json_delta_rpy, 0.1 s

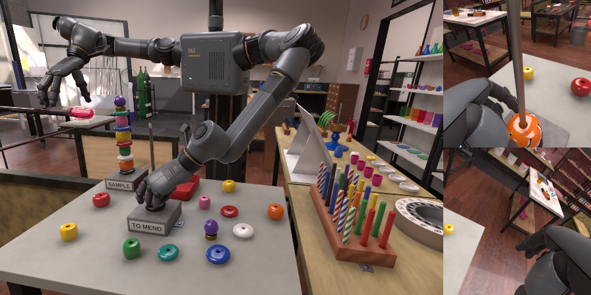R 552 -249 308, 0 0 -100, 100 0 0, 96, tips 17 -13 122, 29 106 123, 6 107 125, -18 107 121. L 588 110 84, -24 -43 -87, -93 35 9, 41, tips 17 -6 123, 27 -85 125, 6 -44 75, -13 -40 66. Camera 1005 491 401, -86 -40 -31, -43 90 3

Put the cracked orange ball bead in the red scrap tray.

{"right": {"position": {"x": 0.0, "y": -0.1, "z": 0.0}}, "left": {"position": {"x": -0.3, "y": 0.3, "z": -0.7}}}
